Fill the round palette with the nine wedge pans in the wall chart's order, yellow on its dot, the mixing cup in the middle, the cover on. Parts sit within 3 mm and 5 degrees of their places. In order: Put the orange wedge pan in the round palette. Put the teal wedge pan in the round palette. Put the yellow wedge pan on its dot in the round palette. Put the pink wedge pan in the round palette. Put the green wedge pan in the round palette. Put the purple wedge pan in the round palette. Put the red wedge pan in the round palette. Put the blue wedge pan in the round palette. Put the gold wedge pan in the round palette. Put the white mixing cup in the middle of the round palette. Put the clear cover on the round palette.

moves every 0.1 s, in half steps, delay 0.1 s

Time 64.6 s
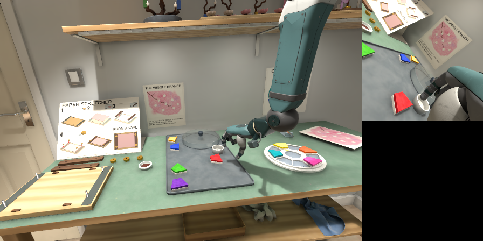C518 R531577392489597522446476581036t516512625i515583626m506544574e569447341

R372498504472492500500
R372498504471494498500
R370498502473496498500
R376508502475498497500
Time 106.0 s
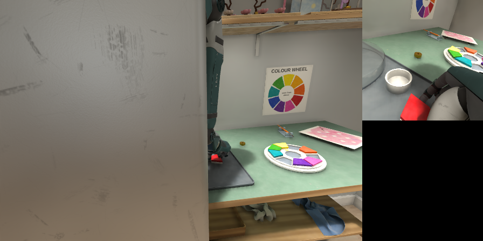C518 R530593407485588545595500532028t515516625i515575625m507544574e516461377

Rt500507499i500495499
R499500498507506501500m500500497
R499502496519516505500t501505500m500500497
R499504496526520507500i501495500m500500497
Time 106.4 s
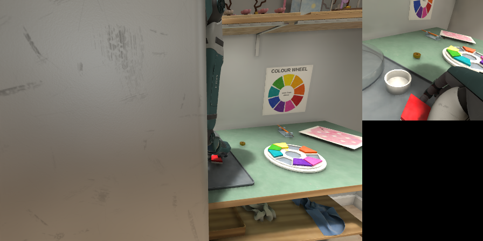C518 R530594407486584552596500526027t515518624i515575625m507544570e516463377

R499504496528520506500m500500497
R499502496521514504500
R499500498510506503500
R499500498503502501500
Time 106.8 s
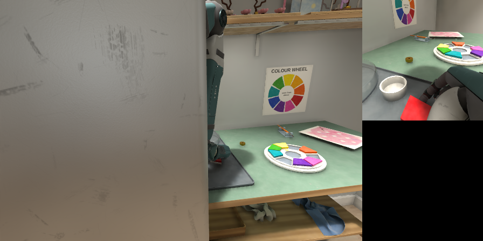C518 R529594407489575565599500516027t515518625i515575625m507544567e518469379

R500500500
hold
R500488500
R502466499
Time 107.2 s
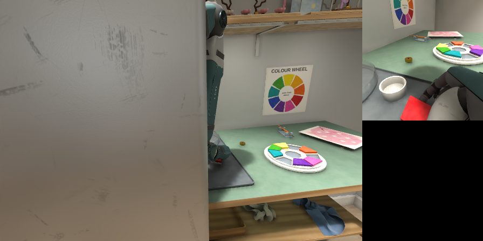C518 R529593407489575565599500516027t515518625i515575625m507544567e518469379

R519448499500504500500
R546436497498508501500
R575444494497512499500
R598468491496516500500
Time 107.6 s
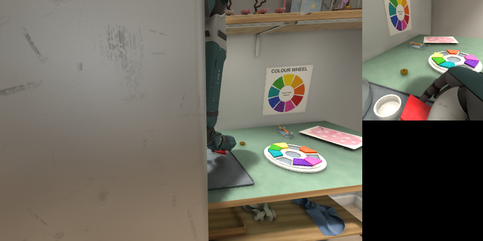C518 R539581406494576565599500510027t515518625i515575625m507544567e518455371

R610488489496518500500
R614496489496516500500
R616496488494516500500
R617498486494514500500
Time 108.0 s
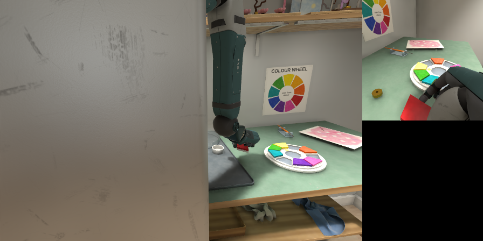C518 R567579404502578562600501496027t515518625i515575625m507544567e525453362

R619498485495512498500
R619498485495512498500
R617498486494512500500
R619498485494510500500
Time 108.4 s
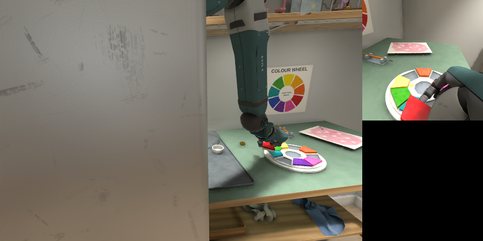C518 R589579402506581559599501489027t515518625i515575625m507544567e531456356

R618498483494510500500
R618500483496508500500
R614506484496508500500
R609514487496508500500
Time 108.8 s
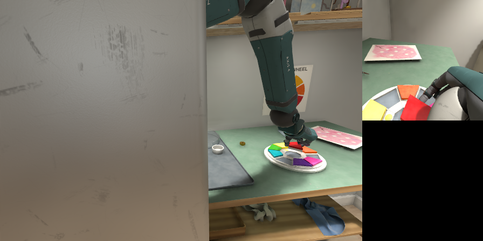C518 R615580399509583555598501482027t515518625i515575625m507544567e537464351

R588524489
R554534489
R525528492499502498500
R509514494
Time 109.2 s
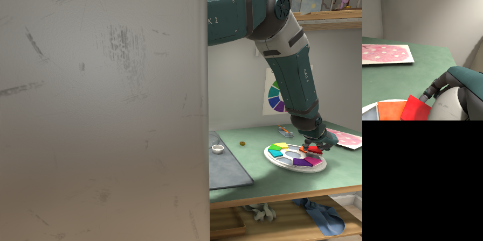C518 R628586398511584553598500480027t515518625i515575625m507544567e542476350

hold
hold
hold
R500512500498498501500
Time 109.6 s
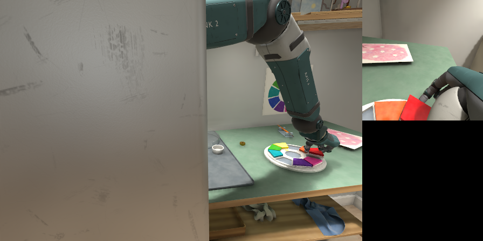C518 R628586397511584553598500479027t515518625i515575625m507544567e542476349

R500522500
R500524500
R500518500
R500510500
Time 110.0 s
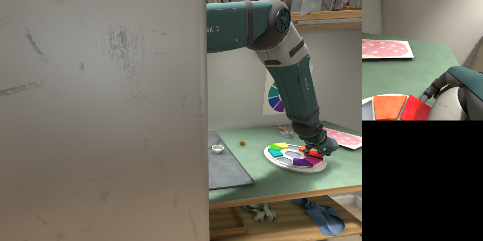C518 R628591397511584553598500480027t516518625i515575625m507544567e543480350

R500504500
hold
Rt498505499
Rt499503499i500497499
Rt500501500i500499500
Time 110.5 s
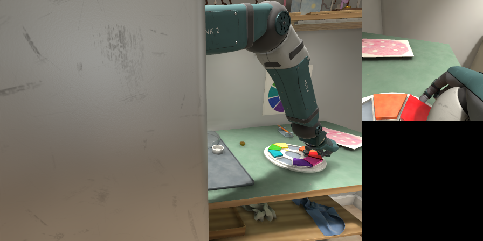C518 R628591397511584553598500480027t516518624i515575625m507544567e543481350

Rt500499500i500501500
Rt500497500i500503500
Rt500494500i500505500
Rt499492500i500506500m500500503
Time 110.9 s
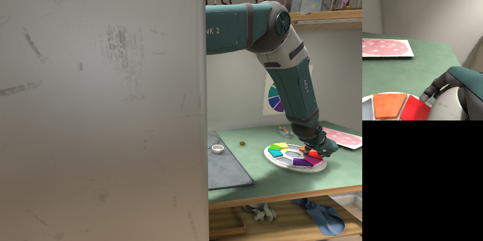C518 R628591397510584553598500480032t517514624i515579625m507544567e543481350

Rt498493500m500499505
Rt498495500i500502500m500500506
R500496500t498497500
R498478501498498501500t499500500
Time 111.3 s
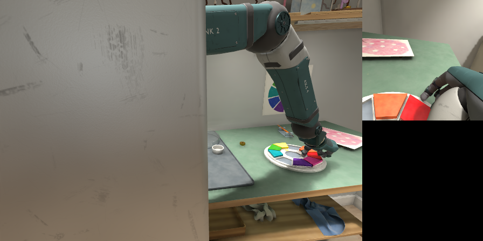C518 R628591397510584553598500480039t515509624i515582625m507544573e543480350

R492454501497496499500t499502500m500500501
R465438510496492500500t500502500
R434436522492486501500
R405456531488478498500
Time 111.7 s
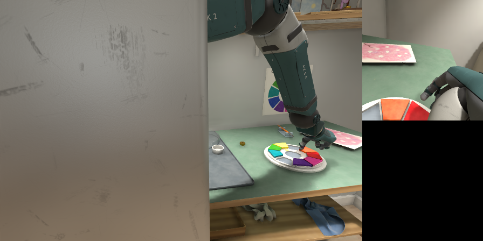C518 R618578400507587549599499488038t515510624i515582625m507544574e539466351

R388480538486472497500t500501500
R381494541485468495500
R381498541486466491500
R381500541486464486500
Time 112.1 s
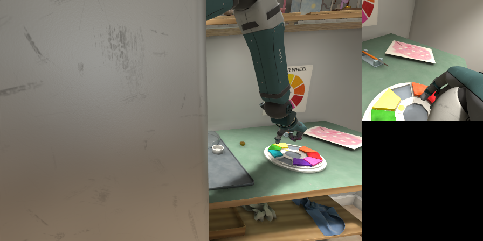C518 R593576408502591540599492513037t515511624i515582625m507544574e530455356

R381500541485462484500
R381502541488460481500
R383500540489460478500
R382502539491460478500
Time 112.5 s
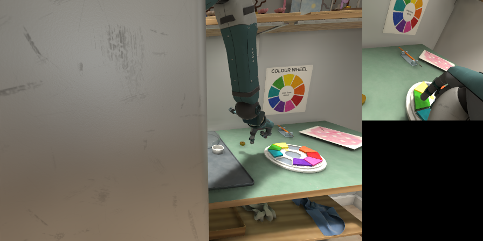C518 R571576414505594533590482539037t515511624i515582625m507544574e522450363

R382502539494460479500
R382502539493462481500
R380500539491462484500
R380500539488462487500
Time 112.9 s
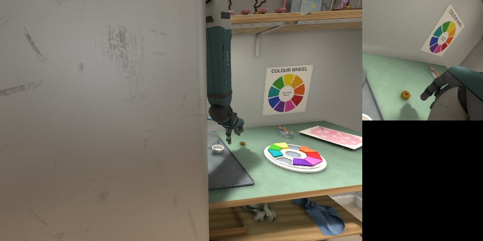C518 R544576423510595529569473567037t515511624i515582625m507544574e512448372

R381500541484460491500
R381500541481460495500
R383500540478460498500
R384500540476460499500
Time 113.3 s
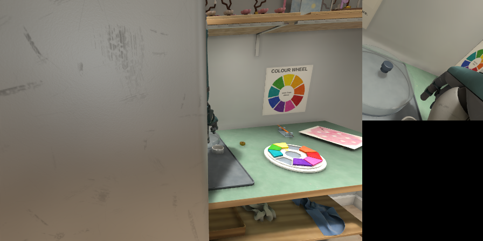C518 R522577429508598518548480585037t515511624i515582625m507544574e499444377

R384500540475458497500
R384500540476458494500
R384504538479458496500
R389518536484460493500
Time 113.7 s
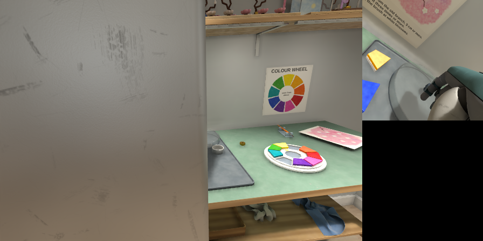C518 R496577438510600502514496599037t515511624i515582625m507544574e485442381

R404534530491466493500
R435544520494476496500
R466542511497488497500
R484526504
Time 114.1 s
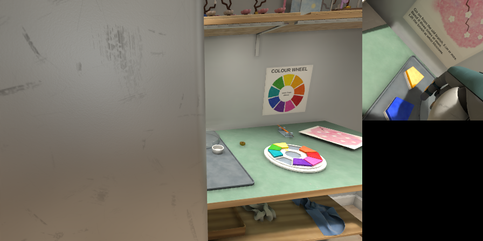C518 R485585441513599500499500600037t515511624i515582625m507544574e478448387

R494508500500498500500
hold
hold
R495512504
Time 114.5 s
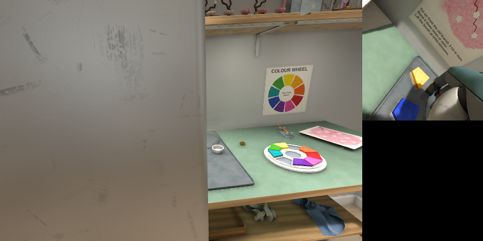C518 R484587441513599500499500600037t515511624i515582625m507544574e477449388

R493526505
R495532504
R498530501
R500518500
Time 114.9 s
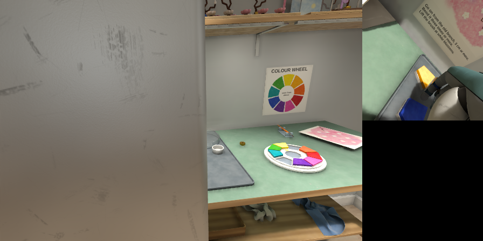C518 R483593442513599500498501600037t515511624i515582625m507544574e477455391

hold
R500500500
hold
Rt500504500i500495500
hold
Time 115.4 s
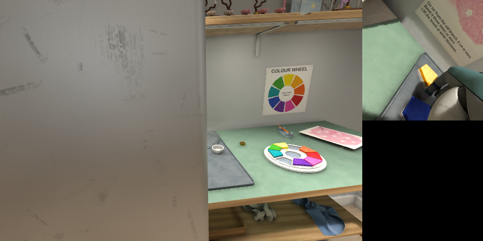C518 R483593442513599500498500600035t515512624i515581625m507544574e477455391

Rt500504500i500495500
Rt500504500i500495500
Rt500504500i500495500
Rt500499500i500499500
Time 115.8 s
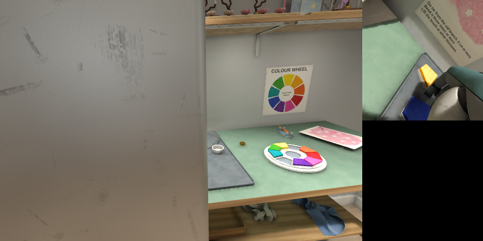C518 R483593442513599500498500600029t515515625i515576626m507544574e477455391

Rt500503500i500497500
Rt501505499i501495499m500500497
R500500500501504502500t501507499i501494499
R503500501501522514500m500500497
R506500500503542529500m500500497
R508500499506554536500m500500497
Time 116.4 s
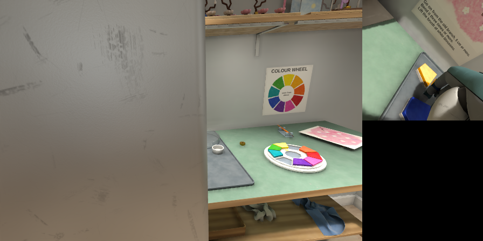C518 R483593442505600500510500600027t515517624i515575625m507544570e478455391

R507500497511558539500m500500497
R507502495516558541500
R506504493523556540500
R505504491527554541500
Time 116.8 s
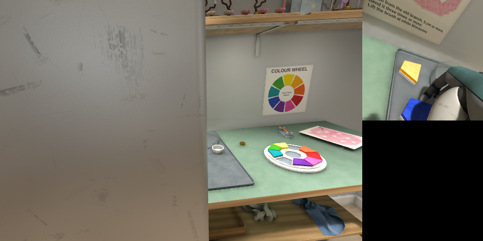C518 R483593442477596514551500586027t515517624i515575625m507544567e481458392

R505504491533550541500
R504506490536542537500
R505506491534534532500
R502504495522518517500
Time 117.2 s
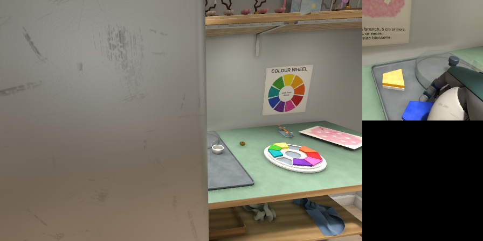C518 R484594441461577550580500561026t515518624i516574625m507544567e483467395

R501502497509506505500
hold
hold
Rt500503500i500496500
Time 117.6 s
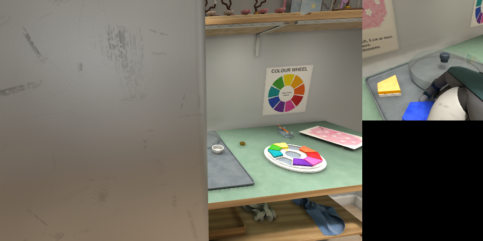C518 R484594441461574554581500559028t515516624i515575625m507544567e483469395

Rt500501500i500499500
Rt500499500i500501500
Rt500497500i500503500
Rt500495500i500505500
Rt500496500i500504500
Rt500498500i500503500m500500503
Ri500502500m500500505
R498498501497498499500m500500505
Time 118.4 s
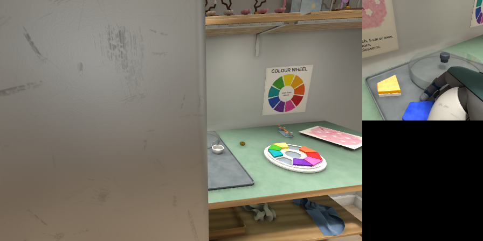C518 R484594441461574554581500559034t515513624i515580625m507544569e483469395

R499486503491492493500m500500504
R500474504481484484500
R497474508468468470500
R496480510459450456500
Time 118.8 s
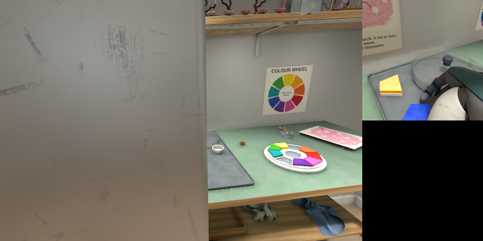C518 R484590441465586538572499569035t515512624i515581625m507544574e482459392

R495486509460438449500
R494490507469432450500
R491494506477428449500
R490498502486426448500
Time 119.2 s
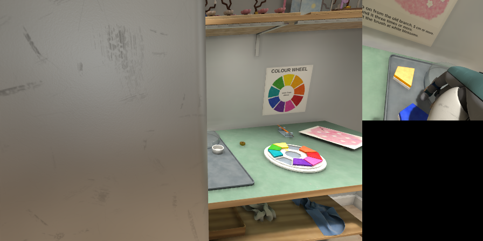C518 R484589442492600503529499596035t515512624i515581625m507544574e479452389

R490502497494426447500
R490506496500428446500
R489510494508430445500
R491512493516436444500
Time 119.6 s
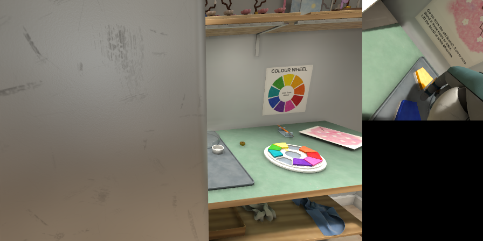C518 R483589441526596506480499598035t515512624i515581625m507544574e475453390

R493520494515454457500
R496526495511474474500
R497518499506488489500
hold
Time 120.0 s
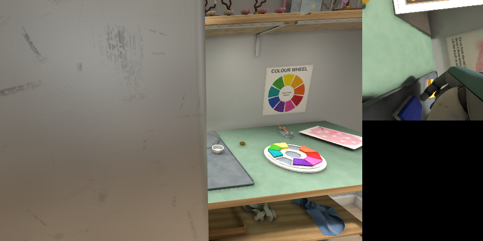C518 R483593441547585526451500587035t515512624i515581625m507544574e474459393

R500502500
R502500499500500500500
hold
Rt500505500i500495500
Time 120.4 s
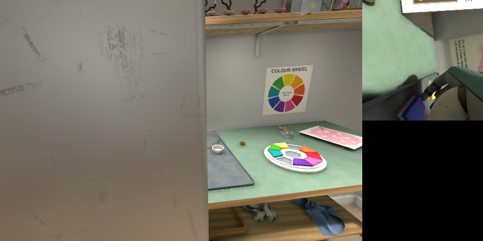C518 R483594441547584526451500587035t515512624i515581625m507544574e474459393

R500500500
Rt500505500i500495500
Rt500504500i500495500
Rt500504500i500495500
Rt500501500i500499500
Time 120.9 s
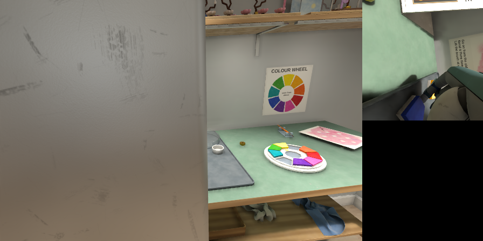C518 R483594441547584526451500587027t515518624i515575626m507544574e474459393

Rt500504499i500496499m500500499
Rm500500497
R500500500499504503500t500506499i500494499
R501498504492520518500m500500497
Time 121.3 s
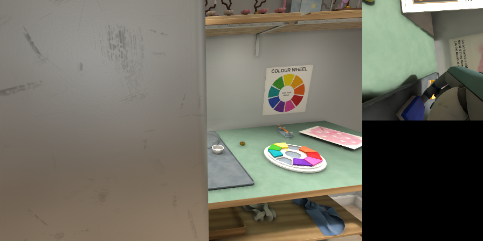C518 R483594441545586524454500589026t515518624i515574625m507544571e474459393

R505496507484538536500m500500497
R507496506484550545500m500500497
R507496506487558548500
R508498503493562548500
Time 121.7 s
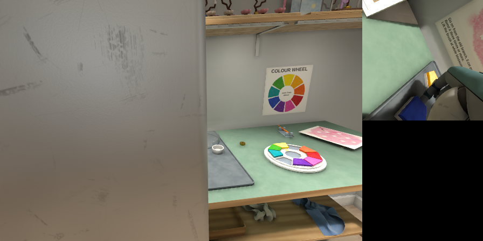C518 R483594441522597504486500599026t515518624i515574625m507544568e476456391

R510498503499562546500
R509498501504558542500m500500499
R507500497507550534500
R506500498506530519500
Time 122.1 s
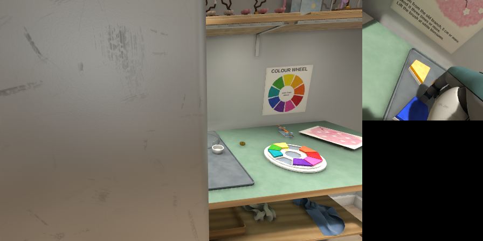C518 R484593441492600503529500596026t515518624i515574625m507544567e479456391

R502500499501510508500
hold
hold
R500478500
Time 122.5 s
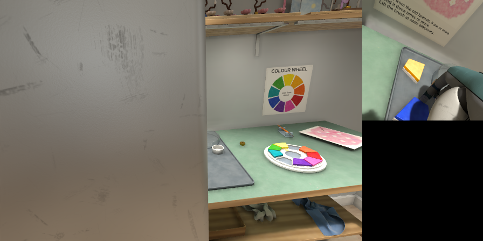C518 R484593441489599503534501594026t515518624i515574625m507544567e480456391

R506454498500500500500
R530438488500506500500
R559438476499512498500
R584458468499518498500
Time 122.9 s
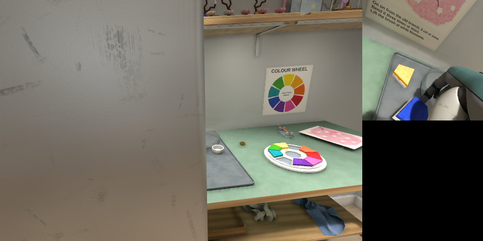C518 R493580438490599505540500592026t515518624i515574625m507544567e482445384

R599480463499522498500
R607494460499522496500
R610498458499522496500
R610500458497522497500
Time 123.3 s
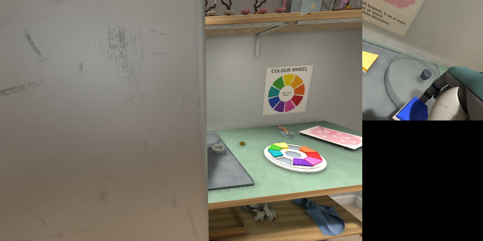C518 R512579430492600505553500585026t515518624i515574625m507544567e494442378

R610500458497522497500
R612500457499522496500
R611500456499522496500
R611500456497520497500
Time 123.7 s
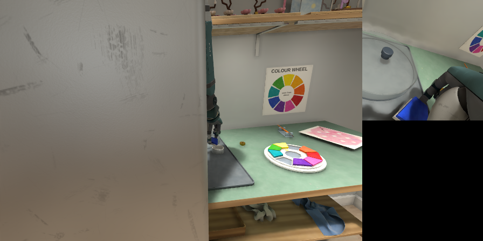C518 R538579420494600505568500574026t515518624i515574625m507544567e506443372

R611500456497520497500
R611500456499520496500
R611500456499518496500
R611500456497518497500
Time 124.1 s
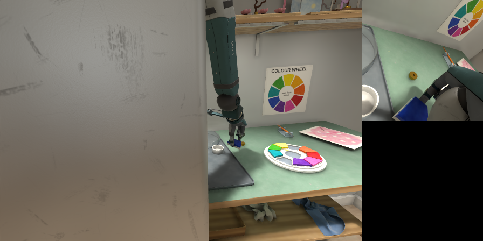C518 R559579412497600504577500564026t515518624i515574625m507544567e517445365

R611498456497516497500
R611498456497516497500
R611502456499516498500
R606510458499516498500
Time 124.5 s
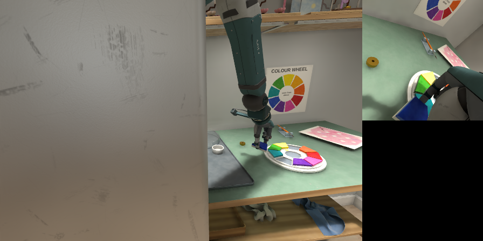C518 R583579403498600502584500554026t515518624i515574625m507544567e526450358

R596520460499514498500
R566530471499508498500
R536532483499504498500
R514520492
